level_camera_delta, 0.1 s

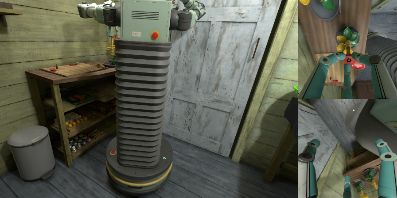R 136 -54 1229, 0 100 0, -100 0 8, 142, tips 0 -82 147, 71 41 147, -71 41 147. L -347 29 1552, 1 100 0, 100 -1 -3, 21, tips 0 20 146, 12 -7 146, -18 -11 146. Base. Camera 1117, 2 39 92, 100 -6 0

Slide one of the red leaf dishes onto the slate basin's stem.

Ri500500500 L500527500500500500485t500494498i494503497m508505496 B500500500
